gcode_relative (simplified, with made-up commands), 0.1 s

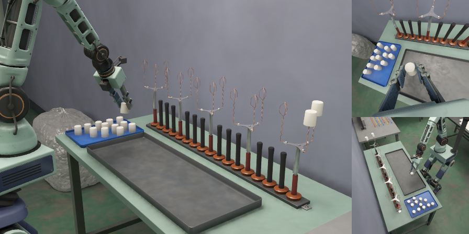R 532 82 219, 54 17 -83, 27 -96 -3, 32. Base. Camera -505 -1156 696, 70 64 -32, 67 -74 -2

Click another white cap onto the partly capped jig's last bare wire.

G91 G1 X2.2 Y-23.7 Z6.5 A-0.3 B0.4 C-1.6 S0.1
